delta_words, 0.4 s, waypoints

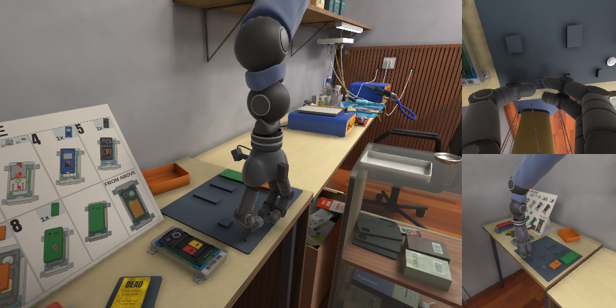R 62 347 467, -1 100 1, 71 0 70, 10, tips 0 -17 158, 15 16 160, -15 16 160. Camera 1150, -1 37 93, 100 2 0

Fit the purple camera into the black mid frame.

R down 6 away 1 tipaway 0 open 1t500500500i500500500m500500500
